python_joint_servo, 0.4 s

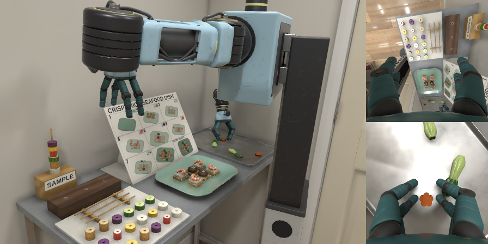R joints 14 75 -58 63 111 -67 -64, 252 -516 29, -25 35 -90, 81 59 0, 34, tips 19 -25 131, 19 26 131, -19 26 131, -19 -26 131. L joints 93 74 -84 136 -84 95 40, 341 239 346, 0 0 -100, 93 -36 0, 112, tips 19 66 131, 19 -66 131, -19 -66 131, -19 66 131. Torso joints 861. Base. Camera -134 899 560, 38 -87 -30, -91 -41 4
right.servo_j([0.250, 1.304, -1.004, 1.108, 1.930, -1.175, -1.114])
right.gripper.move(0.034)
right.move_thumb(0.019, -0.025, 0.131)
right.move_index(0.019, 0.026, 0.131)
right.move_middle(-0.019, 0.026, 0.131)
right.move_ring(-0.019, -0.026, 0.131)
left.servo_j([1.618, 1.298, -1.474, 2.370, -1.464, 1.661, 0.706])
left.gripper.move(0.112)
left.move_thumb(0.019, 0.066, 0.131)
left.move_index(0.019, -0.066, 0.131)
left.move_middle(-0.019, -0.066, 0.131)
left.move_ring(-0.019, 0.066, 0.131)
torso.move(0.861)
base.move(0.000, 0.000, 0.000)

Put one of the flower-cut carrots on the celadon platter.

right.servo_j([0.255, 1.281, -1.004, 1.077, 1.920, -1.178, -1.124])
right.gripper.move(0.020)
right.move_thumb(0.019, -0.018, 0.130)
right.move_index(0.019, 0.017, 0.130)
right.move_middle(-0.019, 0.018, 0.130)
right.move_ring(-0.019, -0.019, 0.130)
left.servo_j([1.618, 1.293, -1.475, 2.367, -1.464, 1.662, 0.709])
